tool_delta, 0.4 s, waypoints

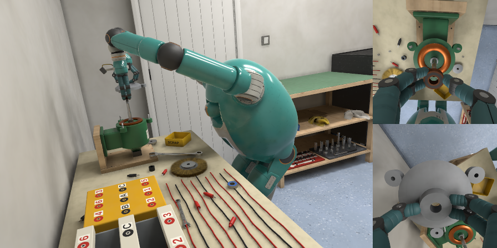R -323 173 1380, 0 100 1, 98 0 -22, 38, tips 0 -28 130, 12 28 131, -12 27 131. L -280 192 1135, 1 100 0, -28 0 96, 22, tips 0 20 144, 12 -18 146, -12 -21 146. Base. Camera 1282, -3 29 96, 99 12 0

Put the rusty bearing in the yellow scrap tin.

R500500499500500500486t500517491i500485494m500486494 L500500489500500500485t500465480i500528486m500532485
